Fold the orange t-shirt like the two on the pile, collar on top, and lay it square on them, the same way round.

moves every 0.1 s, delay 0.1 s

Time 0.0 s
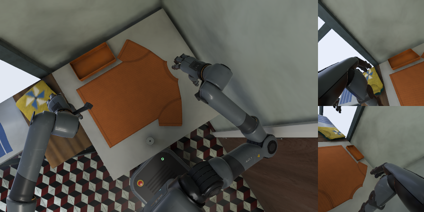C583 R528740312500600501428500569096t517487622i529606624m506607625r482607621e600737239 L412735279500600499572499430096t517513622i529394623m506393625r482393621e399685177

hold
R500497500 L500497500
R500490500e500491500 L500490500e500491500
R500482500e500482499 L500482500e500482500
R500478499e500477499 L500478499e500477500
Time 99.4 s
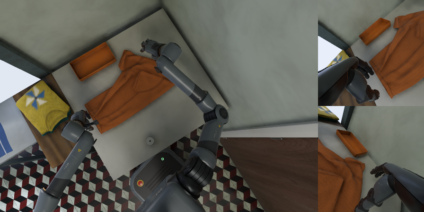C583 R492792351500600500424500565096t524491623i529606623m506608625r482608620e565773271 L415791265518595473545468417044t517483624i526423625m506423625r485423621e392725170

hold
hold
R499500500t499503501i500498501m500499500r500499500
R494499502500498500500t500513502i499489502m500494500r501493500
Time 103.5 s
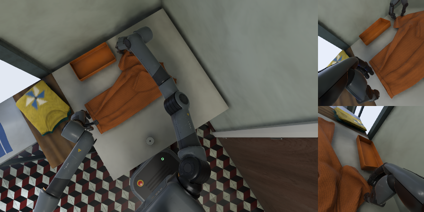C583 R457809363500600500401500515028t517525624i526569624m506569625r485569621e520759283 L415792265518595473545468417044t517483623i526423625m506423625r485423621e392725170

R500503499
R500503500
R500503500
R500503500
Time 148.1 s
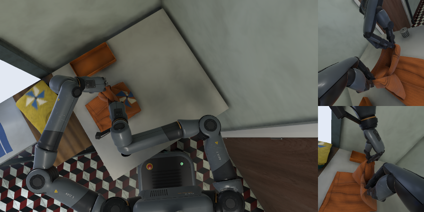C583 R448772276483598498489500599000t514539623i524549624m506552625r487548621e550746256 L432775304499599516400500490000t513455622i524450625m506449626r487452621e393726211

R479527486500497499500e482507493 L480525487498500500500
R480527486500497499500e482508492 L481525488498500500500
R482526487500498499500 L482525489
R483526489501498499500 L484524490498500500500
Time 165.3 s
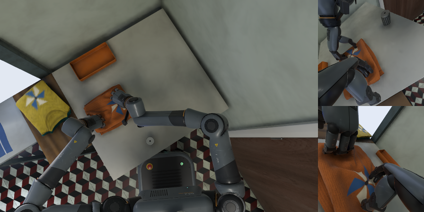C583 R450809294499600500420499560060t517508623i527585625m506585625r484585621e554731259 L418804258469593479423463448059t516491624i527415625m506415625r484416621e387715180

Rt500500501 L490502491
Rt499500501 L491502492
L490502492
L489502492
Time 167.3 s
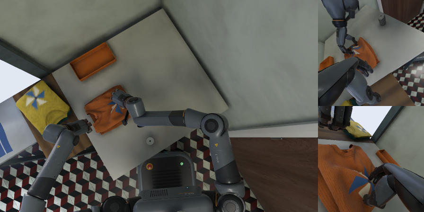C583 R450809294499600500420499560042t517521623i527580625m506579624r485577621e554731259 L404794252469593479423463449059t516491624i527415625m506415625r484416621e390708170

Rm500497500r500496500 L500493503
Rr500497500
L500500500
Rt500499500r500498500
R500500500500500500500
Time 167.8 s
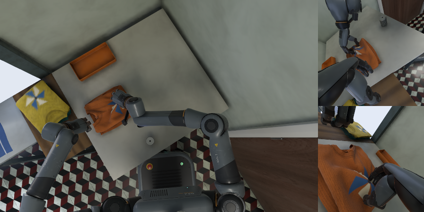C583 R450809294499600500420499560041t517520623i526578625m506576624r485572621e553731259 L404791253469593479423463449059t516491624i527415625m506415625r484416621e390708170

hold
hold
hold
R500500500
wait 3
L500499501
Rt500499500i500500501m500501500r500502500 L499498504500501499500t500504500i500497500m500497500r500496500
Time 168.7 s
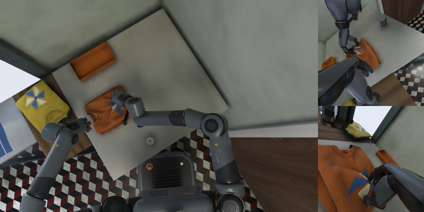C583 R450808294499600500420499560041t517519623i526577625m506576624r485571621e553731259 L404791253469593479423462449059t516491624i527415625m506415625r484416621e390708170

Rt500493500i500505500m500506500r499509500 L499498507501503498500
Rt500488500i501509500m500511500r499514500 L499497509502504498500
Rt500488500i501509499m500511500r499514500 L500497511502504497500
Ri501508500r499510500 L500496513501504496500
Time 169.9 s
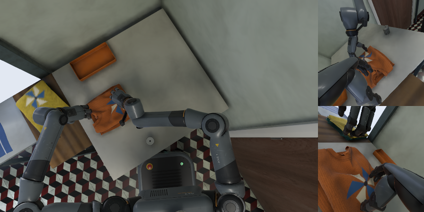C583 R450804293500600499425500567068t516504624i528590625m506588624r484588621e554729259 L405787271483598491408481465066t516495624i527412625m506412625r484412621e387715183

R499479493500512500500t501511500i500494501m500497500r500495500 L505498518502506494500
R498480490500513500500t500501500i500498500m500499500r500499500 L505499517502506495500
R498482489500514499500t500497500i500501500m500501500r500503500e493486497 L506500517503506495500
R497484486500514499500 L506499515502505495500
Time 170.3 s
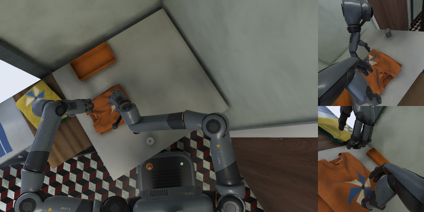C583 R450795290500600499439500580060t517510624i527586625m506587624r484585621e553724258 L408787279491599496404490473066t516495624i527412625m506412625r484412621e387719191

R496487484500513500500i500501500 L506500513502505496500
R497490483500511500500 L506500512502505497500
R497492484500510499500 L506500511501504497500
R497494486500508499500 L506500510501503497500
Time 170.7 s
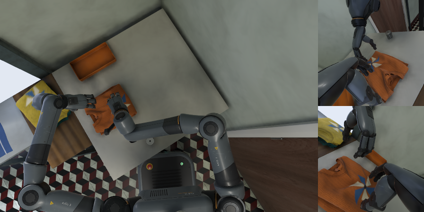C583 R448790283500600499456501590065t517506624i527588625m506588624r484588621e549720257 L411786285497600499402497481066t516495624i527412625m506412625r484412621e388723197

R498497488500506500500 L504501508501502498500
R499498493500504500500 L502500504501501499500
hold
hold
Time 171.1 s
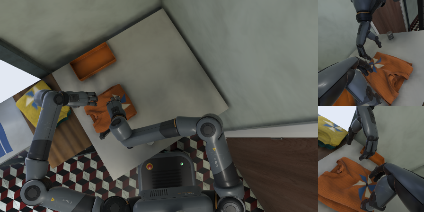C583 R448788279500600499463501593065t517506624i527588625m506588624r484588621e546719256 L413787288500600500401500483066t516495624i527412625m506412625r484412621e389725200

R500500500
L500500501
R500500503 L500500503 B498500501
R500500506 L501500506 B495500502
R501500508 L501500509 B492500503
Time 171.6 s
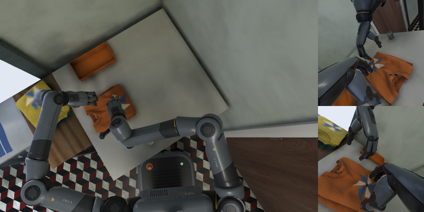C583 R448788279500600499463501593065t517506624i527588625m506588624r484588621e546719256 L413787288500600500401500483066t516495624i527412625m506412625r484412621e389725201

R501499510e500499500 L500499510500501500500 B489500503
R501499513e499499500 L501499512 B487500504
R501499513e499500500 L501500513 B487500505
R501500512500501500500 L501500513 B488500505
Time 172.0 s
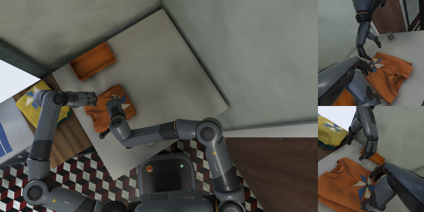C583 R447788279501600499462501593065t517506624i527588625m506588624r484588621e546719252 L412787287500600500401500483066t516495624i527412625m506412625r484412621e390727200

R501500511 L502500512 B490500503
R502501508 L503500509500501500500 B493500502
R503500505 L503500506 B496500501
R504500504500501500500 L503500505500501500500e503497505
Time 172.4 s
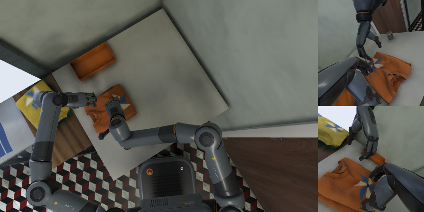C583 R447788278501600499462501592065t517506624i527588625m506588624r484588621e545720248 L412787287500600500402500483066t516495624i527412625m506412625r484412621e392729199

R504500503 L503500504 B500500503
R504500502500501500500 L504500503500501500500 B501500506
R504500502500501500500 L505500503 B500500510
R505500502500501500500 L506500504501501500500 B500500512
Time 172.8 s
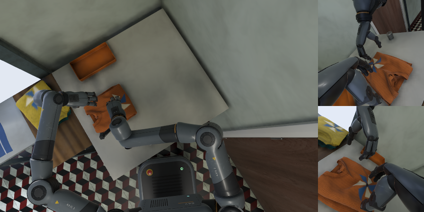C583 R447788279500600499462501593065t517506624i527588625m506588624r484588621e546720248 L412787287500600500401500483066t516495624i527412625m506412625r484412621e393729200

R507500503500502500500 L507499505501502500500 B500500515
R509500505500502500500 L510499507500502500500 B500500517
R512500507500503500500 L512500509500502500500 B500500519
R513500507500503500500 L514501511500503500500 B500500521
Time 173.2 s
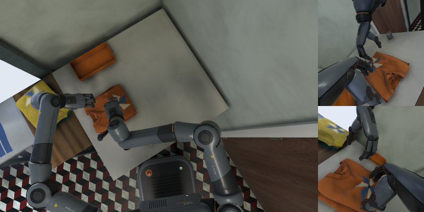C583 R445788278500600499461501592065t517506624i527588625m506588624r484588621e544720250 L410787285500600500402500481066t516495624i527412625m506412625r484412621e392729197

R515500508500503500500e509494502 L516500512500504500500 B500500522
R516500509500504500500e512496503 L518499514500504500500 B500500522
R518499509500504500500e514499504 L519499515500504500500 B500500522
R519500510500504500500e515499504 L520500515500504500500 B500500523
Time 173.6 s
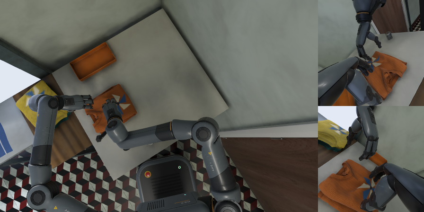C583 R443788277500600499460501591065t517506624i527588625m506588624r484588621e542718253 L408787284500600500402500480066t516495624i527412625m506412625r484412621e392731196

R518500511500504500500e513497503 L520500515500504500500 B500500522
R518500510500504499500 L518500515500504500500 B500500521
R518500510500504499500 L519500515500504500500 B500500519
R517500509500504500500 L519500514501504501500 B500500517
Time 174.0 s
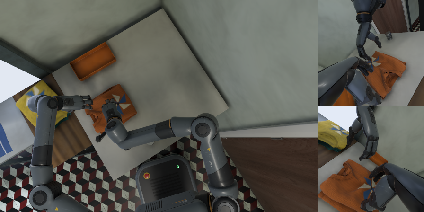C583 R442788276501600499459501591065t517506624i527588625m506588624r484588621e541718257 L407787283500600500402500480066t516495624i527412625m506412625r484412621e394732196

R517500509500504500500 L518500514501503500500 B500500515
R515500508500503500500 L516499512500503500500 B500500513
R512500507500503500500 L513499510500503500500 B500500510
R511500506500503500500 L511500509500502500500 B500500507
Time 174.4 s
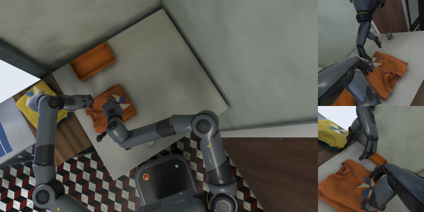C583 R443788277500600499460501592065t517506624i527588625m506588624r484588621e542717259 L408787284500600500402500480066t516495624i527412625m506412625r484412621e396733196

R509499505 L509500508500502500500 B500500504
R510499505500502500500 L511500508500502500500
R511500504500502500500e508496501 L512500507500502500500 B501500502
R509500502500502500500 L510499504500502501500 B502500505
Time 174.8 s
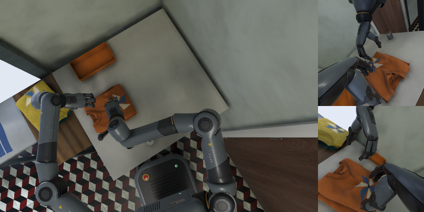C583 R446788278500600500462501592065t517506624i527588625m506588624r484588621e544717261 L411787286500600500402500482066t516495624i527412625m506412625r484412621e398734199

R507499500 L507500501 B504500509
R507501498500501499500 L507501500500501500500 B505500512
R509501498500502499500 L509501500500502499500 B506500515
R512500498499503500500 L513500501500503499500 B507500516
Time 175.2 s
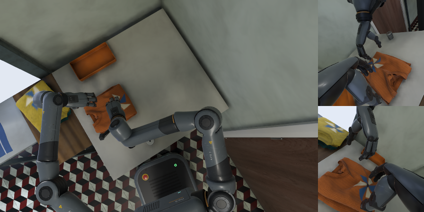C583 R446788278500600500462500592065t517506624i527588625m506588624r484588621e544716263 L411787286499600500402499482066t516495624i527412625m506412625r484412621e398734199

R515499499499503500500 L516499502500503500500e501496502 B508500518
R517500500500503500500 L519499504500503500500 B509500520
R519500500500503500500 L520500504500503500500 B509500522
R520500500500503500500 L521500505500504500500 B509500523
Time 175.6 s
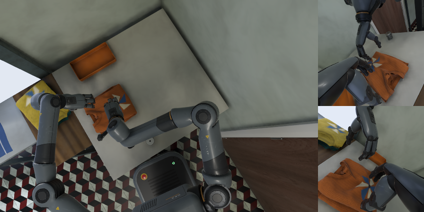C583 R445788277500600499461501592065t517506624i527588625m506588624r484588621e542716268 L409787285500600500402500481066t516495624i527412625m506412625r484412621e395733197

R521500500500504499500e516494501 L522500505500504500500 B510500523
R523500501500505499500e514493500 L524499506501504500500 B510500522
R523500502500505500500 L524500508500504500500 B509500521
R522500502500504500500 L523500508500504500500 B509500521
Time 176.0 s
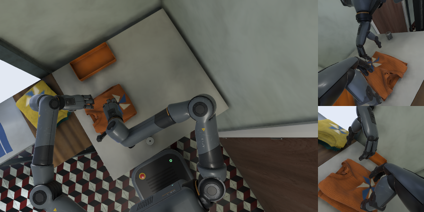C583 R444788277501600499460501592065t517506624i527588625m506588624r484588621e539714275 L409787284500600500402500480066t516495624i527412625m506412625r484412621e393734196

R522500502500504500500 L523500507500505500500 B509500520
R520500503500504500500 L520500507500504500500 B507500518
R518500503499504499500 L519500507500504500500 B506500515
R517500502500503499500 L519499507500503500500 B505500512
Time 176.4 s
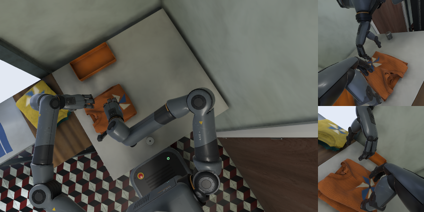C583 R444788277500600500460500592065t517506624i527588625m506588624r484588621e538713280 L409787285500600500402500481066t516495624i527412625m506412625r484412621e392734196

R515500502500503500500 L516499507500503500500e506496508 B504500509
R512500503500503500500 L513500507 B503500507
R508499503 L509500505500502500500
R506499503500501500500 L506500504
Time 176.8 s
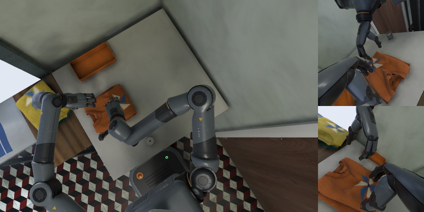C583 R446789278500600499462501592065t517506624i527588625m506588624r484588621e539713283 L411787286500600500402500482066t516495624i527412625m506412625r484412621e393734198

R505500502500501500500 L505499503501501500500
R504500501500501500500e501496499 L504499503501501500500
R502500501 L503500502500501500500
hold
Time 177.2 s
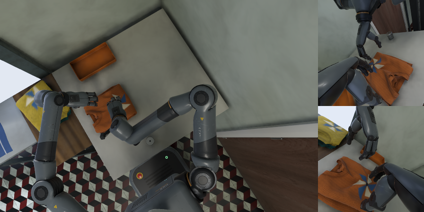C583 R448788279500600499463501593065t517506624i527588625m506588624r484588621e541713283 L413787288500600500401500484066t516495624i527412625m506412625r484412621e394734200

hold
hold
R496499496500504500500 L500501500
R491499492500509501500 L501502501
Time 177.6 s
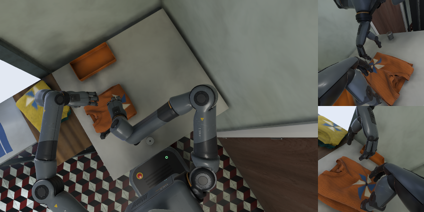C583 R448788279500600499464501593065t517506624i527588625m506588624r484588621e541712283 L414787288500600500401500484066t516495624i527412625m506412625r484412621e395734200

R488500489501512501500 L501503501
R488500489501513501500 L500504501
R488500489501514501500 L501505501
R488502488500515501500 L502505502500499500500
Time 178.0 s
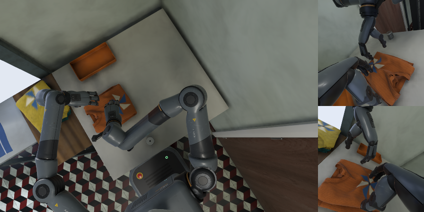C583 R443788275499600500482500598065t517506624i527588625m506588624r484588621e531713282 L414788289500600500401500484066t516495624i527412625m506412625r484412621e395735201

R487503488500516501500e469503493 L502506502
R487504489501517501500e470503492 L501508501
R488505491501518501500e471506491 L501509501
R489507491500518501500 L502509501
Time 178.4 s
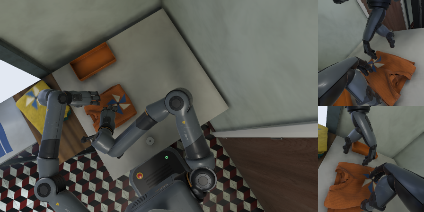C583 R438790270497600501507499600065t517506624i527588625m506588624r484588621e518715280 L415792289500600500401500483066t516495624i527412625m506412625r484412621e396736201

R490509493500517501500 L502510501500499500500
R491510494501517502500 L501511501
R492510495501517502500 L501511501
R493510496500516501500 L501510500
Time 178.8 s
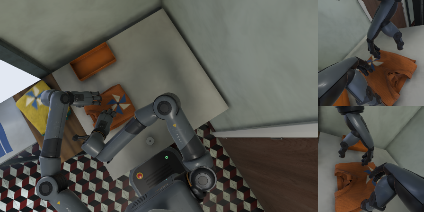C583 R433794267495600502533500594065t517506624i527588625m506588624r484588621e508720276 L415796290500600500402500482066t516495624i527412625m506412625r484412621e396738202

R494511497500514501500 L502509500
R496511498501513501500 L502509500
R497510499501512501500 L501508500
R497509499500510501500 L500506500
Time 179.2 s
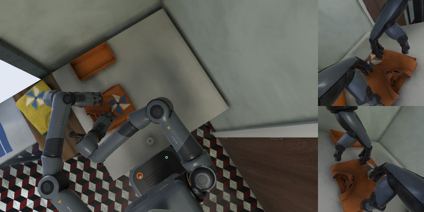C583 R431799266495600504553500585065t517506624i527588625m506588624r484588621e501725273 L416800290500600500402500482066t516495624i527412625m506412625r484412621e397740202

R498505499500506501500e494502496 L500503500
L500501500500499500500
hold
R501500500
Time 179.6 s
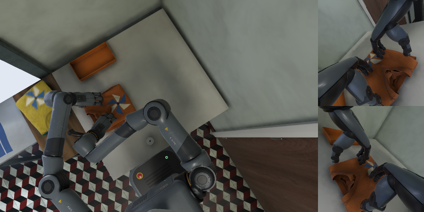C583 R430801266494600504559500580065t517506624i527588625m506588624r484588621e499727272 L416802290500600500402500482066t516495624i527412625m506412625r484412621e397741202

hold
R500503501 L500502500
R500505501500500499500 L501505499
R501507501 L501507499
R501508501499500499500 L501508500
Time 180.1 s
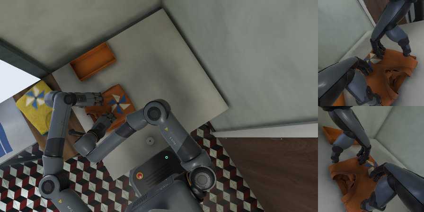C583 R430802266495600504559500581065t517506624i527588625m506588624r484588621e498727272 L416803290500600500402500482066t516495624i527412625m506412625r484412621e397742202

R501509502 L502509500
R500509502 L502509500
R500507501 L501508500e502500502
R500506500 L501506500
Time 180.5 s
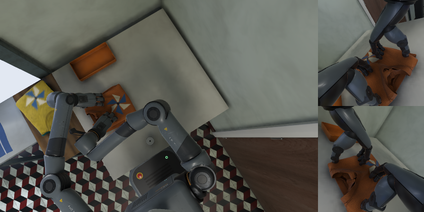C583 R431806267496600503559500580065t517506624i527588625m506588624r484588621e498730272 L417806290500600500402500481066t516495624i527412625m506412625r484412621e398744202

L501503500
R501501500500500499500
hold
Lm500499499
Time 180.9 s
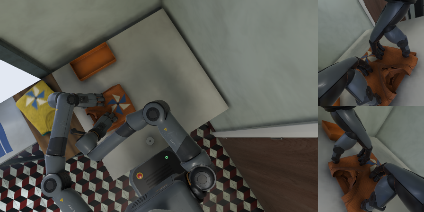C583 R431807267496600503559500581065t517506624i527588625m506588624r484588621e498730271 L417808290500600500402500481066t516495624i527412625m506412625r484412621e398744203

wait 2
R500502500 L500502500
R500503500 L500503500
R500504500 L500504500
R500504500 L500504500m500500501
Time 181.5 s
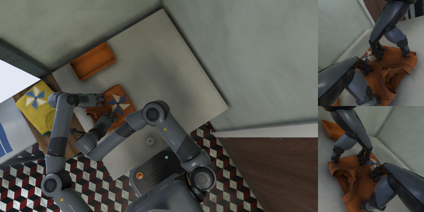C583 R431808267496600503559500581065t517506624i527588625m506588624r484588621e498731271 L417809290500600500402500482066t516495624i527412625m506412624r484412621e398744203

R500504500 L500503500
R500503500t500499499 L500503500500500501500
R500503500 Lt501499500
hold
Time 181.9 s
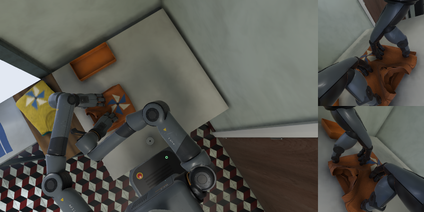C583 R431809267496600503559500580066t517506624i527588625m506588624r484588621e498731271 L417810290500600500402500482066t516495624i527412625m506412625r484412621e398744203

R500502500 L500503500
R500502500 L500504500
R500503500 Lm500499500
Rt499499501r500500501
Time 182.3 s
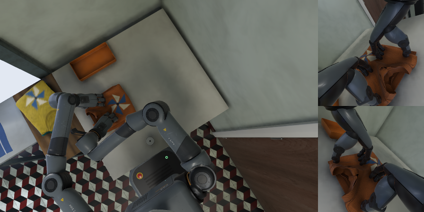C583 R431809267496600503559500580066t517505623i527588625m506588624r484588621e498731271 L417810290500600501402500482065t517494624i527412625m506413624r484412621e399744203

L499504499
R500503500 Lm500498501
Rm500500501
L500504500t500501500
hold
Rr500501499 Li500501500
Lm500498500
Lt500500499
Lm500497500
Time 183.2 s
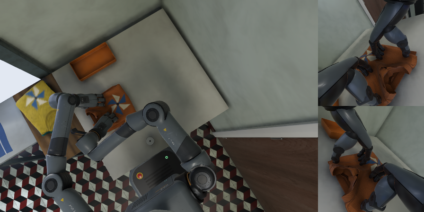C583 R431809267496600503560500580066t517506624i527588625m506588625r484588621e498732271 L417810290500600501402500481065t517494623i527412625m506412624r484412621e398745203

R500504500 Lt500498500i500503500m500502500r500502500
R500504501t499499499 L500504500t500493500i499505500m500505500r500504500
R501503501 L501504501
R502503502m500501500 L501505501t500494500i499505500m500505500r500505500
R502504502 L500504501t500495500i500505500m500505500r500504500
